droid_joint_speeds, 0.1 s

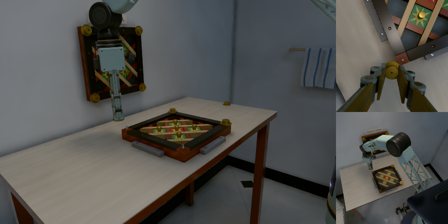R joints -26 43 88 -1 50 -33, 804 364 102, 0 -2 -100, -86 51 -1, 26. Torso joints 23. Base. Camera 92 876 359, 64 -71 -29, -75 -66 -3

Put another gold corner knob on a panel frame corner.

[-0.01, 0.04, -0.03, 0.00, -0.01, 0.01, 1.00, 0.000, 0.000, 0.000, 0.00]
